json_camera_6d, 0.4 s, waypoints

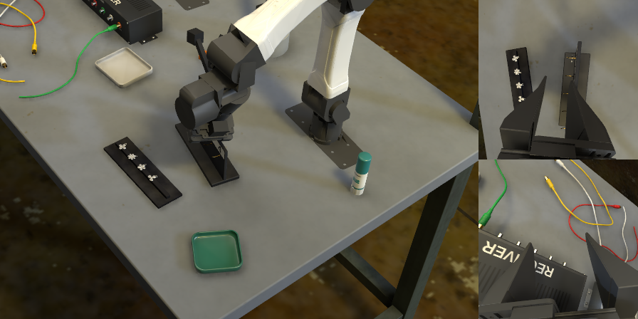R -350 -420 1792, -59 79 15, -80 -56 -19, 75. L -91 -104 1495, -39 29 87, 90 -7 43, 33. Camera 1985, 5 -69 -72
{"right": {"position": [-0.350, -0.420, 1.792], "rotation": [0.062, 0.235, -0.970, -0.804, -0.564, -0.188], "gripper": 0.075}, "left": {"position": [-0.091, -0.104, 1.495], "rotation": [-0.182, -0.955, 0.235, 0.901, -0.066, 0.429], "gripper": 0.033}}

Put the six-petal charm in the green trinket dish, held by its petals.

{"right": {"position": [-0.350, -0.420, 1.792], "rotation": [0.062, 0.235, -0.970, -0.804, -0.564, -0.188], "gripper": 0.075}, "left": {"position": [-0.136, -0.105, 1.521], "rotation": [0.196, -0.935, 0.297, 0.954, 0.252, 0.163], "gripper": 0.027}}
